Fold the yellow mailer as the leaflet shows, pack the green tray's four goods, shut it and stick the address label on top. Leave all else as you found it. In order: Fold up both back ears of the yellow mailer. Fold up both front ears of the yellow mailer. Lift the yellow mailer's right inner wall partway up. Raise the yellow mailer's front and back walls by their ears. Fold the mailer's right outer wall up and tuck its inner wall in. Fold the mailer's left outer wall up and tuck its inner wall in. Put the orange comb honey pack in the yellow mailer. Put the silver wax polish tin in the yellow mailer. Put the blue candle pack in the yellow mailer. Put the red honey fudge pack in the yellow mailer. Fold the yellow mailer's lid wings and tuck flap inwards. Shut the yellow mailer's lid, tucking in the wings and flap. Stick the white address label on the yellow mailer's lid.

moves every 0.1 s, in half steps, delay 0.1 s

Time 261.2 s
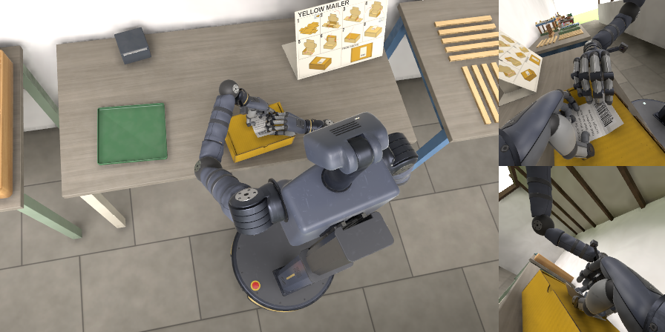C570 R540858415413550502450413500026t513525625i521566625m504566625r487566622l472568609e653844368 L531867427513592464406500465027t517482606i516424607m506457574r490460566l478461559e483828364

Rt503502499 Lt498501501
Rt503503500 L501528493t497501501
hold
hold
Lt496501501
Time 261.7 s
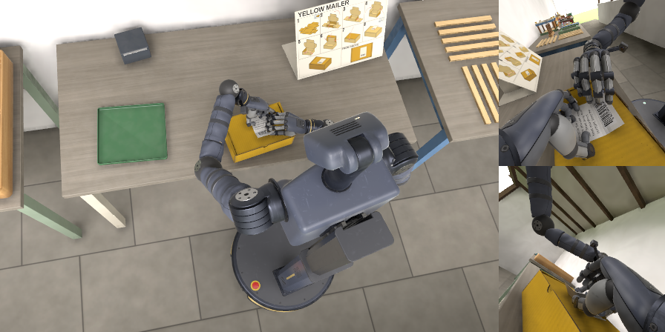C570 R540858415413550501450413501025t514525624i521566625m504566625r487566622l472568609e653844368 L531867427513592464406500465027t518482606i517424607m506457574r490460566l478461559e483828364

hold
R502498499 Li499500502
R503498496 Lt495501501
R502498495t503503499
R502498495
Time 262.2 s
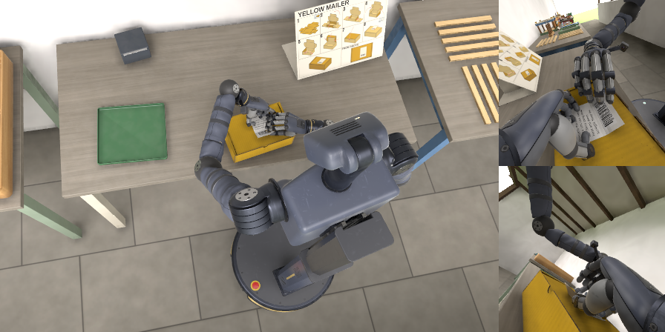C570 R540858414413550502450413501026t514525625i521566625m504566625r487566622l472568609e654844368 L532867427513592464406500465027t518483607i516424607m506457574r490460566l478461559e483828364

Rt504504499 Lt495500501
Lt494500501i499499502
R502500504t499501500 Lt494500500
Rt498500501
hold
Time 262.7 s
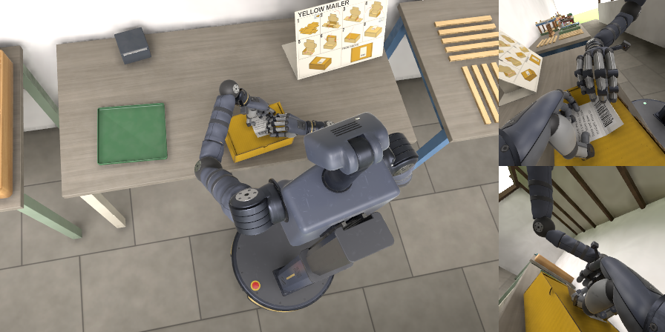C570 R540857413413550501450413500022t517528624i521566625m504566625r487566622l472568609e654843367 L532866427513593464406500465027t517483607i516424607m506457574r490460566l478461559e483828363

Lt494500500
R499502507
R500502509 L501530493497500499500
R499502507 Li499498502
Lt494500501
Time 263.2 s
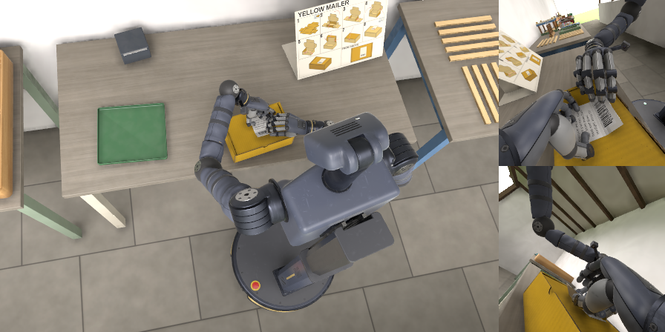C570 R540857414413550501450413501023t515528625i521566625m504566625r487566622l472568609e654843367 L532866427514593465406500465027t517483606i516424607m506457574r490460566l478461559e483828363

hold
Lt493500501
R502500499
R507500490
R509500482e517494490 Lt493500500
R508500479
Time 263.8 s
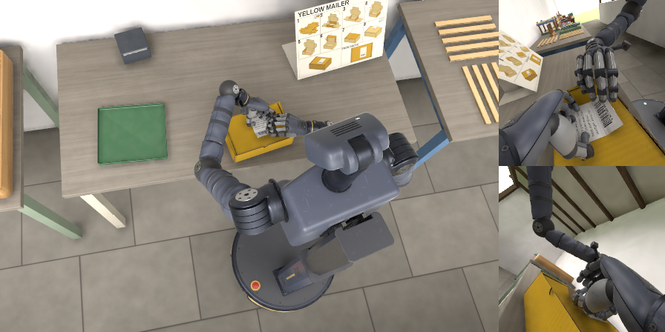C570 R541857413413550501450413500023t515528625i521566625m504566625r487566622l472568609e655843366 L532866427514593464407500464027t516483606i516424608m506457574r490460566l478461559e483828363

R508498479 L500530496i499498501
R509498481
R508500485 Li499497501
hold
hold
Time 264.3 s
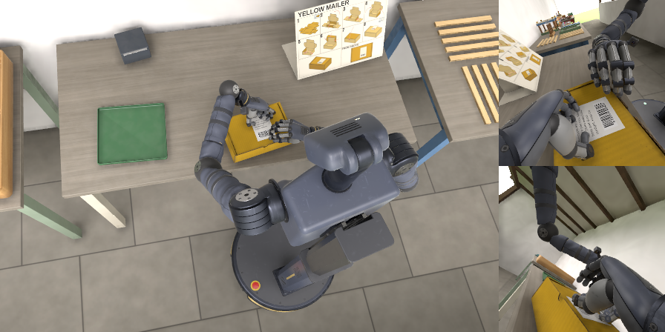C570 R543856406413550502450413501023t515528625i521566625m504566625r487566622l472568609e659842362 L532866427513593464406500465027t516482606i516424607m506457574r490460566l478461559e483828363

R498500505
hold
R512492501t500492500i500507500m500507500r500507500l500507500 L500522496
R538474496t500490500i500509500m500509500r500510500l500509500 L500508496
R561458498i500508500r500508500l500508500 L504500489i499498502
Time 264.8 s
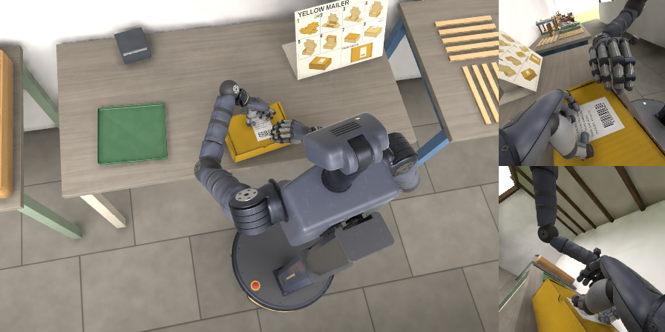C570 R546855406413550502450413501030t515524625i521569625m504570625r487570622l472572610e660841362 L532866427513592464406500465027t515482606i516423607m506457574r490460566l478461559e483828363

R570454509499500498500e564454499 L509500476
R572460517499500494500e563446508 L512502464t502498500i500501500
R575468524499502489500e562440511 L514502460t506496499i501504498m500500498r500499498l500500498
R577474528498502486500 L514502460t506494499i501506497m500500497r500500497l501500497
R576478531499502483500 L515500462t503496499m500500497r500500497
